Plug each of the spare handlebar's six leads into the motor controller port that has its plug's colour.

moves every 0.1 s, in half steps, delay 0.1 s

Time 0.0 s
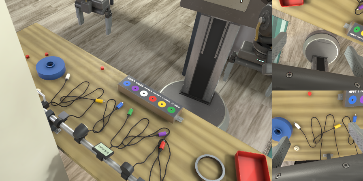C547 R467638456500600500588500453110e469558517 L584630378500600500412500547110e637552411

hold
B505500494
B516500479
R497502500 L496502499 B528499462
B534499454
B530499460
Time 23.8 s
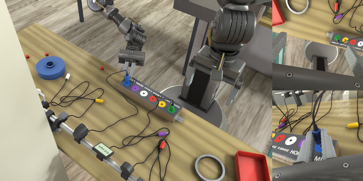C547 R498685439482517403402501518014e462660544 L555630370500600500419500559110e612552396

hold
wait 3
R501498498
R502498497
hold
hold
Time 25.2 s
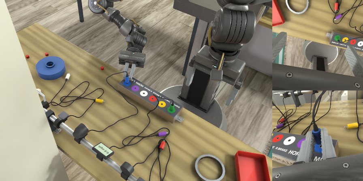C547 R498687439481516403402500519014e464662543 L555630370500600500419500559110e612552396

R500518500
R502524501503500500500
R503528500507500498500
R503526500508500499500
hold
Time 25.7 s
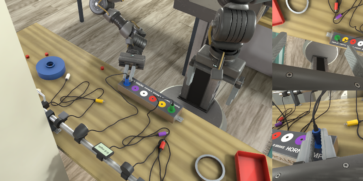C547 R498689439481515403402500519014e465663543 L555630371500600500419500559110e612552396

hold
hold
R500510500504498498511
R500504500501498498500
R500502500
R500498500
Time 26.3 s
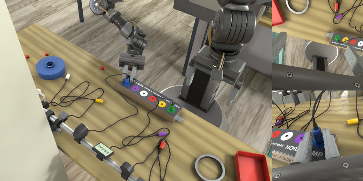C547 R498690439481515403402500519025e465663543 L555630370500600500419500559110e612552396

R502494507500496490500
R503490512497492480500
R504484515499490472500e470458518
R504478515499488464500
R502468514501488461500
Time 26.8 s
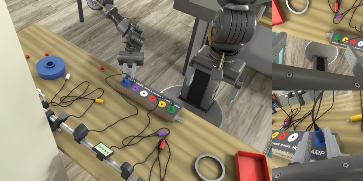C547 R499687441489517402402515513025e462659546 L555630370500600500419500559110e612552396

R503462512507488460500
R503458510510488463500
R502456507513490462500
R502458504519494464500
R502458501525496466500
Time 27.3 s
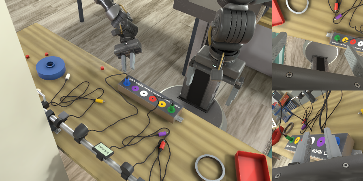C547 R499678444505525403412547507025e453642552 L555630370500600500419500559110e612552396

R501458498530502470500
R501458498532506474500e475400474
R498458499534510478500
R495460496536514482500
R490462493535518486500
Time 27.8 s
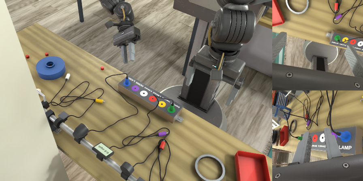C547 R499667443509547412426562525025e446619548 L555630370500600500419500559110e612552396

R484464488535520489500
R479470485536522492500
R473474480536526494500
R469482478535528496500
R468488476532528496500e553396415
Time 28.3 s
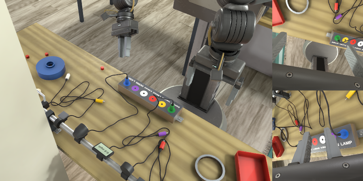C547 R494658440499570429439556556025e449586528 L555630370500600500419500559110e612552396

R468494476531530498500e553418417
R467498474530532500500e551440421
R467500474530532500500e550456425
R467502474527532500500e551462431
R466500475526532502500e548472434
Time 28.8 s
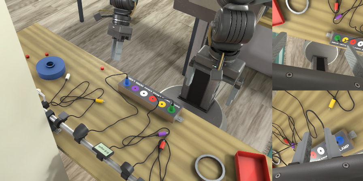C547 R485657433484586452459538583025e461567509 L555630370500600500419500559110e612552396

R466500475526534502500
R466500475524534501500
R468502476522534501500
R466502475520534503500
R466500475522536504500
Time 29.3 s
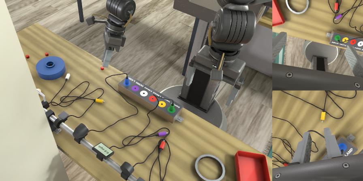C547 R476658427473594479487518597025e472563492 L555630370500600500419500559110e612552396

R469500478521536505500
R475500479519536504500
R482500484515530503500
R485498489512524504500
R491500496508514503500
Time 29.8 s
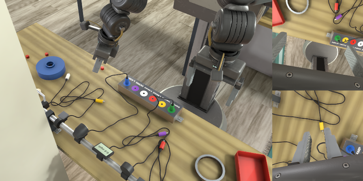C547 R470658422467594503516502599025e485567476 L555630370500600500419500559110e612552396

hold
hold
hold
hold
hold
R499500502
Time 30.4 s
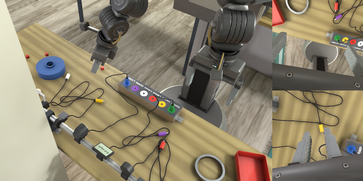C547 R469658421467594507520500598025e488569473 L555630370500600500419500559110e612552396

hold
hold
hold
hold
R500520500499500492500
R500542500496500482500
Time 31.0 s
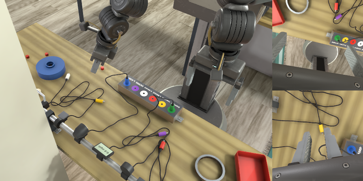C547 R469658422467594507520500598025e488569473 L555630370500600500419500559110e612552396

R500566500495500474500
R500578500492500470500
R503584500494500468500
R501582498494500468500
R503580500492500467500
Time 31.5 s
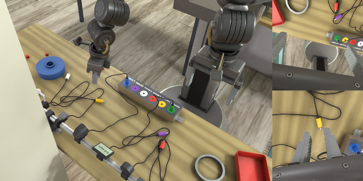C547 R469674421488599503520500598025e477581477 L554630370500600500419500559110e612552396

R502580501491502468500
R502566501493502472500
R500548500495500479500
R501522498497500488500
hold
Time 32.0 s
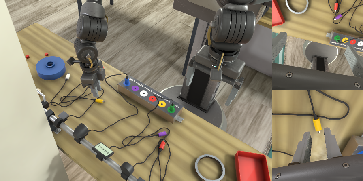C547 R469692421513599497520500598025e470597480 L554630370500600500419500559110e612552396

hold
R502500501
hold
R500510500500500503500
R500524500501500508500
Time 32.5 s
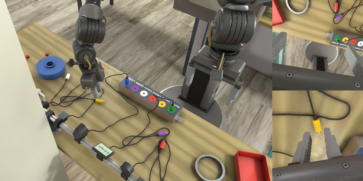C547 R469693421515599496521500598025e469598481 L555630370500600500419500559110e612552396

R500536500503500510500
R500538500
R498534499500500503500
R500526500
R500514500
